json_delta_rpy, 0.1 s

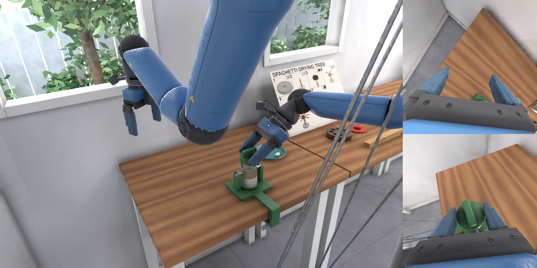R 338 -36 122, 31 68 -67, 91 -41 0, 60. L 572 171 231, 10 -2 -99, 28 -96 5, 94. Camera -106 493 532, 71 -56 -43, -65 -76 -7

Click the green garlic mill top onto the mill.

{"right": {"position": {"x": 0.6, "y": 0.1, "z": -5.4}, "rotation": {"roll": 0.0, "pitch": 0.0, "yaw": 0.3}, "grip": 0.49}}
